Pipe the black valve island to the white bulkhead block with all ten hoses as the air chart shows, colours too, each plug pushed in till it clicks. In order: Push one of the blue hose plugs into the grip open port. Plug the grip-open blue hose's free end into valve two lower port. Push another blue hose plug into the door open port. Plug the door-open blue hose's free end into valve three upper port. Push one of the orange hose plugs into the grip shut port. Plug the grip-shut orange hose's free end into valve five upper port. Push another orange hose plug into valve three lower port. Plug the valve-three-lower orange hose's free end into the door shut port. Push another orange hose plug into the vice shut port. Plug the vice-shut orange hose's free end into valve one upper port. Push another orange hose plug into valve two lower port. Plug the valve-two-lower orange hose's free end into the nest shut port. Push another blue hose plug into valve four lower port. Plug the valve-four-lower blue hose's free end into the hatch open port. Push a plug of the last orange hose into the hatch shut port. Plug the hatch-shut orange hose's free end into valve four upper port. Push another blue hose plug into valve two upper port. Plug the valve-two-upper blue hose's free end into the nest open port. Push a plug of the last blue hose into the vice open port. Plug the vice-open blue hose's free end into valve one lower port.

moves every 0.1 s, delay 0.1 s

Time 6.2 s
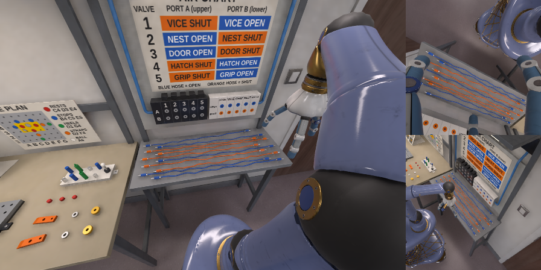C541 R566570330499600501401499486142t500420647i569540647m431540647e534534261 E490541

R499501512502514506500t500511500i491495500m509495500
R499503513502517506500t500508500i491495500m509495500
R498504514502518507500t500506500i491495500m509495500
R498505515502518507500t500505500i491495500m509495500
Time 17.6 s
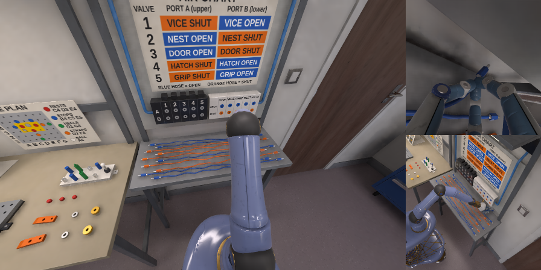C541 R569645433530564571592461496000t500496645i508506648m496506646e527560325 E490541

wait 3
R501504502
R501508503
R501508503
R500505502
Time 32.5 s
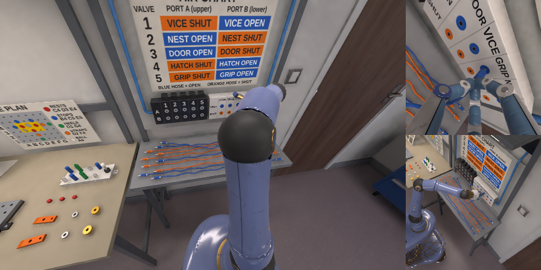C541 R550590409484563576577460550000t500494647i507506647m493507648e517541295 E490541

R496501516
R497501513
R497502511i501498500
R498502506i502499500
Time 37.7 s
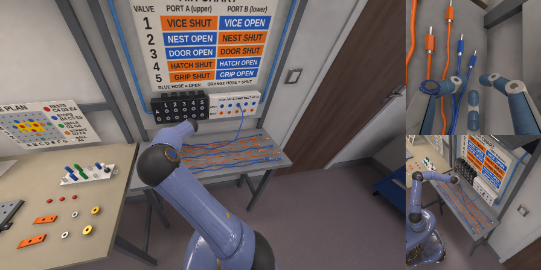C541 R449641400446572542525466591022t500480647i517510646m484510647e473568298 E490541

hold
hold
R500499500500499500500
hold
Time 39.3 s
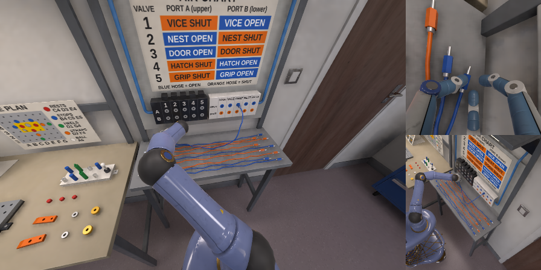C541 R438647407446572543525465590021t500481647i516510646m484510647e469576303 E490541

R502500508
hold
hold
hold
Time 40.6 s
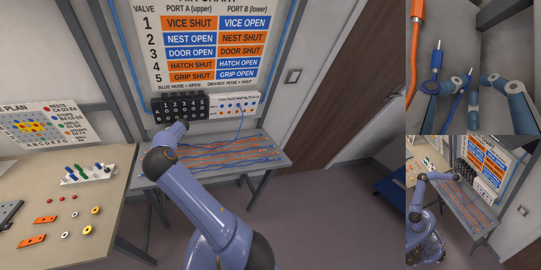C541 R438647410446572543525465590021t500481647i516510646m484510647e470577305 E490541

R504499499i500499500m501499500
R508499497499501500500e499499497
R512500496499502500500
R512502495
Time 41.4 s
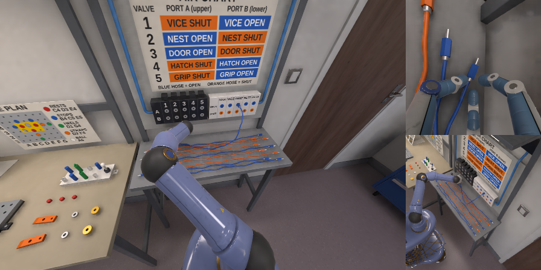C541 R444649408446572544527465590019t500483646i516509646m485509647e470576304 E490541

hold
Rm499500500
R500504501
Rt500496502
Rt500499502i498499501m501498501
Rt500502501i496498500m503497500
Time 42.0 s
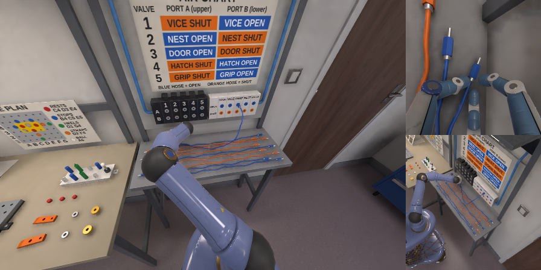C541 R444649408446572544527466590018t500485645i516509646m486509646e470576305 E490541

Rt500502501i496498500
Rt500503501i495497500m504497500
Rt500502501i496498500
Rt500503501i495498500m503497500
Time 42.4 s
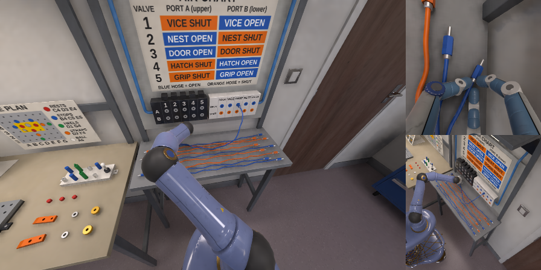C541 R444649408446572544527465590008t500490646i511506647m489507647e470576305 E490541

Rt500503501i497499500m504496500
Rt500504500i499500499
Rt500501499i496498498m502497498
R499503501500500500500t500507497i490494495m509493495
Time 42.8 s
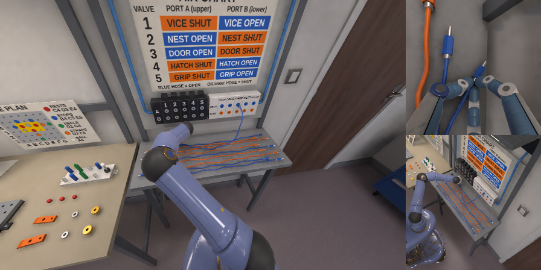C541 R444649408446572544527465590005t500491647i509506647m491507648e470576305 E490541

Rt500507496m509493494
R499499500t500506497m509493495
R499494500
R501487499
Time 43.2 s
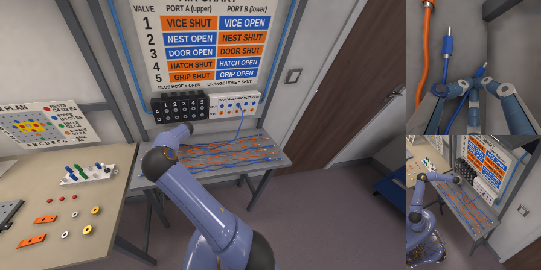C541 R444649408446572544527465590002t500492647i506504646m491507647e470575304 E490541

R503483498
R502488498t500507497
R501495500t500508496i494496496m510493494
Ri493496496m511492494
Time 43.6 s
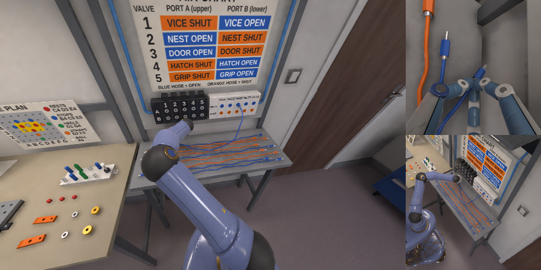C541 R444644407446572544527465590000t500492647i504503645m491507647e471573303 E490541

Rt500509495i492495495m512491492
Rt500510495m513491492
Ri504502502
hold
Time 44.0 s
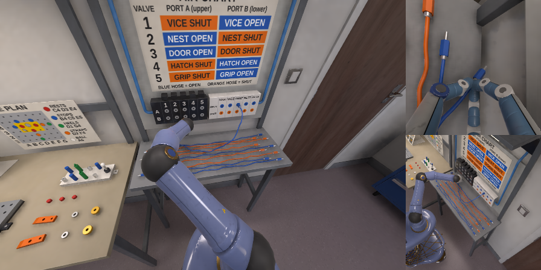C541 R445644407446572544527465590000t500492647i503503645m492506647e471573303 E490541

hold
hold
hold
hold
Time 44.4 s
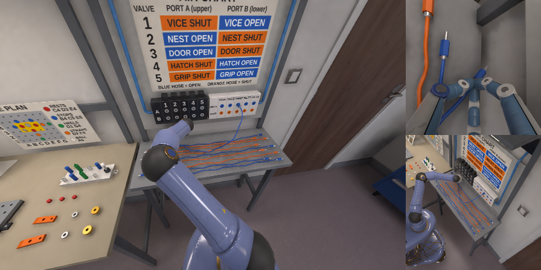C541 R445644407446572544527465590001t500493646i506505647m492507647e471573303 E490541

hold
hold
hold
hold
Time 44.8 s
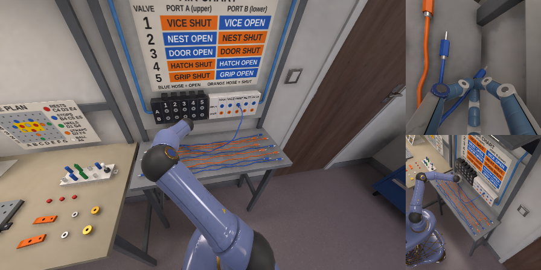C541 R445644407446572544527465590001t500493646i507505647m492507647e471573303 E490541

hold
Re503496500
Re514486504
R500500499e524478507
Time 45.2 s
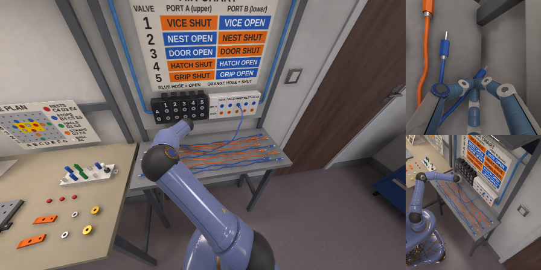C541 R445644407446572544527465590001t500493646i507505647m492507647e474570304 E490541

R500500499e529477509
Re530480510
Re529483510
Re528486510
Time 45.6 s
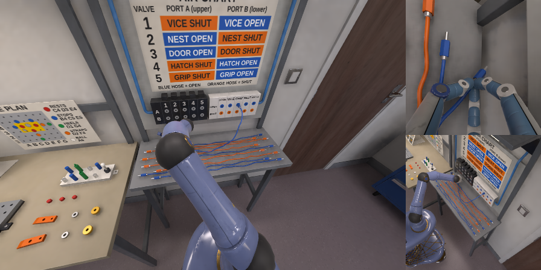C541 R444644407446572544527465590001t500493646i507505647m492507647e486562308 E490541

Re528489510
R501499499e526491509
R503497495501502501500e520489501
R506494490503505501500e514485491
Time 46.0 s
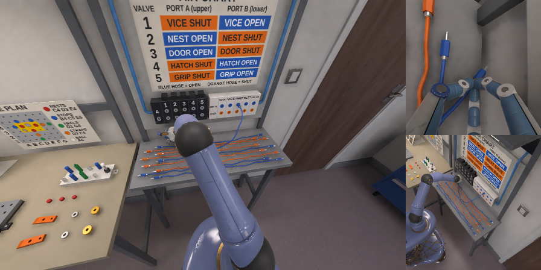C541 R445644407446572545527464589001t500493646i507505647m492507647e496557311 E490541

R511490486507509502500
R515487485509511502500
R518488483509512502500
R518490484509512501500
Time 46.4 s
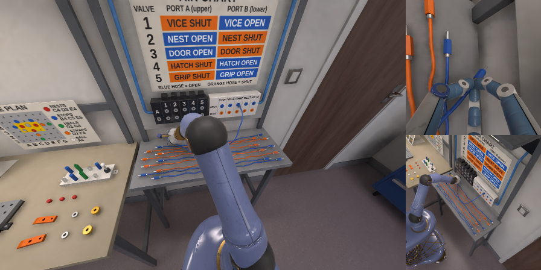C541 R450639402451565558540457581001t500493646i507505647m492507647e502549303 E490541

R519489485511513501500
R521484485512514502500
R525478484513516502500
R530474483513517503500
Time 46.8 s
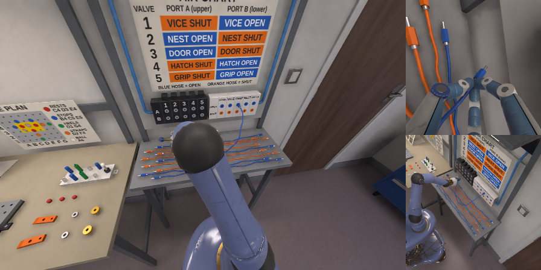C541 R459634395461554575555448566001t500493646i507505647m492507647e494546286 E490541

R534470483512517503500
R538465483508516504500
R540462485503514505500
R541460487498512505500e535483467
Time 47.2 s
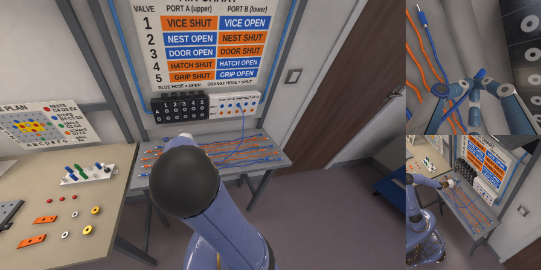C541 R474622387477543587570445545001t500493646i507505647m492507647e498541270 E490541

R540461492494509504500e540485471
R535464498491506504500
R533467503489505503500
R530471508488503501500
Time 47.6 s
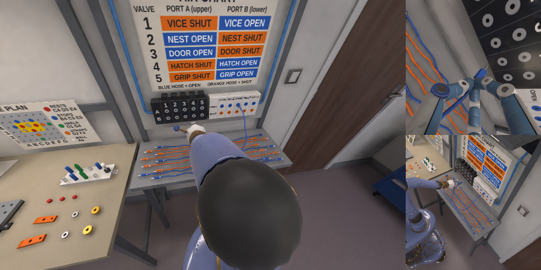C541 R491607385484554583578456544001t500493646i507505647m492507647e516536262 E490541

R527475513487502500500e524497509
R520483518490501499500e512499516
R510490518494500499500e508500518
R504496513
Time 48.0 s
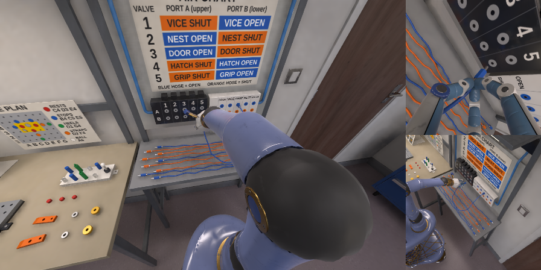C541 R499601390485565575579462549002t500493646i507505647m492507647e524535268 E490541

R502498506500501500500
hold
hold
R500500500500500500500
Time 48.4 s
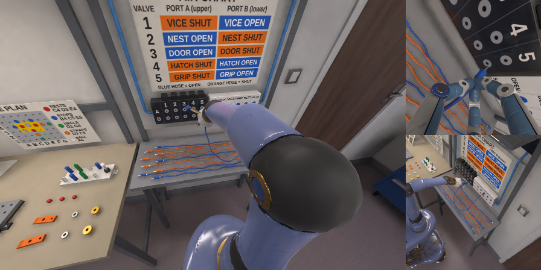C541 R500600392486566574579462549002t500493646i507505647m492507647e525535269 E490541

hold
hold
R499502503
R498504506
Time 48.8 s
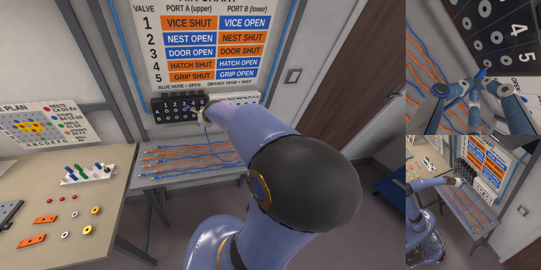C541 R500601393486566574579462549001t500493646i507505647m492507647e525535270 E490541

R498504507
R499503506
R500502505
R500502504
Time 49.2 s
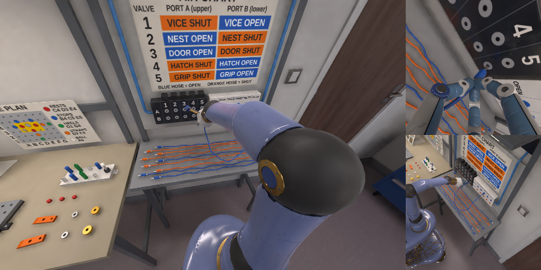C541 R499602395486566574579462549001t500493646i507505647m492507647e530535274 E490541

R501502503
R501502503
R501502503
R500502503
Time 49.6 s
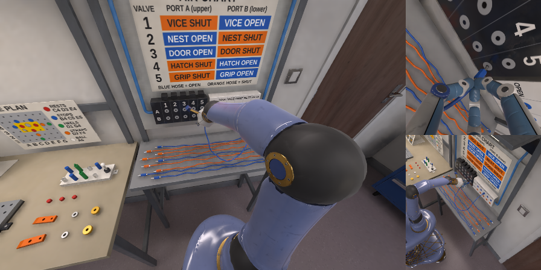C541 R500603396486566574579462549002t500493646i507505647m492507647e532535277 E490541

R500501502
R500500503
R500499503
R499499503
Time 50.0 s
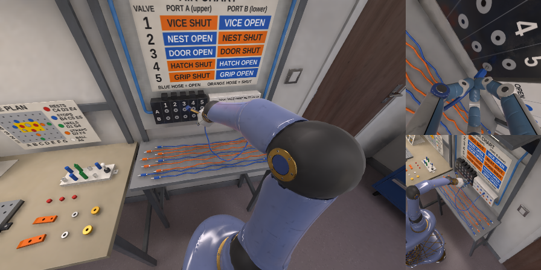C541 R499603397486566574579462549002t500493646i507505647m492507647e534535278 E490541

Ri500498500
hold
Ri500499500
R500500501
R500500502
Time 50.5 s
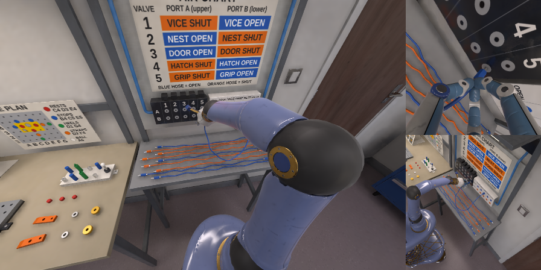C541 R499603398486566574579462548002t500493646i507505647m492507647e534536279 E490541

R499499505
R498499508
R498499511
R498499512
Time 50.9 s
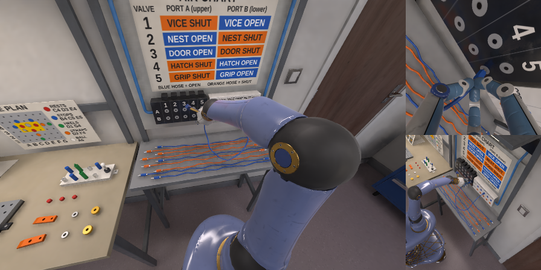C541 R499603401486566574579462549001t500493646i506505646m492507647e535536282 E490541

R498499514i500499500
R498501515i502499501
R498500512i503499502
Ri507501504m514493492
